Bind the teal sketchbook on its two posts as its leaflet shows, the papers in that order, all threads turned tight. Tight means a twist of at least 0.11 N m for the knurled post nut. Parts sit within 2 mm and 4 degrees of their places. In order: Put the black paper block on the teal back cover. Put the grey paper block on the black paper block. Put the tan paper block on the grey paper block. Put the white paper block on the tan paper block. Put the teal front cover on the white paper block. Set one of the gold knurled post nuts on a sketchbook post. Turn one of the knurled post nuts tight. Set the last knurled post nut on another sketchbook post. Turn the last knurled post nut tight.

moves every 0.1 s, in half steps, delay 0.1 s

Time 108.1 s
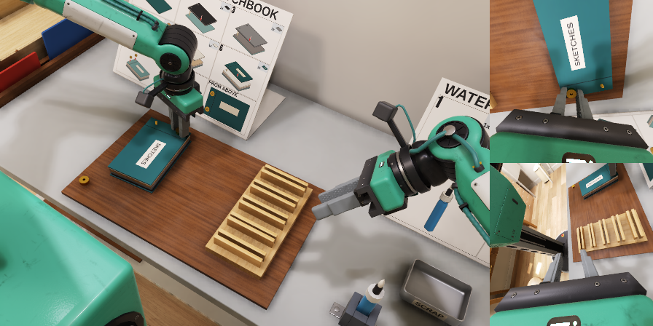C550 R538643349427568502538539584036e590594255 L475684425500600500439500579019e390593431

L499498498500606500500e498506501
L497498500500606500500
L497498500500606500500e498506501
L497498500500604500500
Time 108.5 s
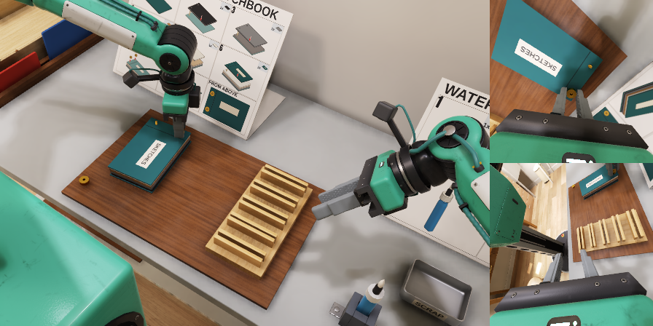C550 R538643349427568502538539584036e590594255 L475684425500600500513500599019e389594431

L497498500501606502500e506506500
L499498498501606502500
L499498498500604500500e506506500
L499498498500604500500
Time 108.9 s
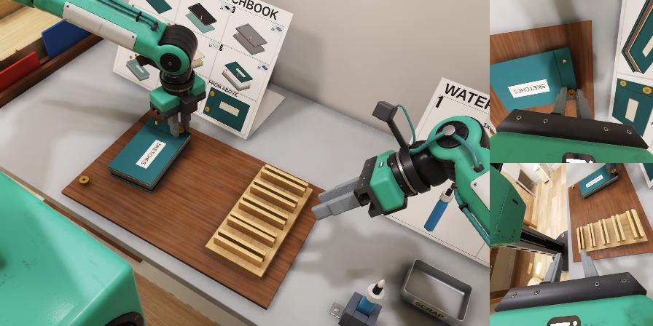C550 R538643349427568502538539584036e590594255 L475684425499600500578500562018e389595431

L499498498500600500500
L497498500500564500500
L497498500
L497498500500504500500
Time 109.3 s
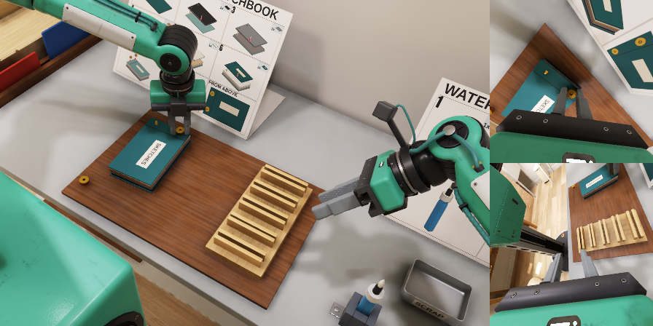C550 R538643349427568502538539584036e590594255 L475684425500600500599500510018e389597431

Le507496499
hold
hold
L497498500500500500490
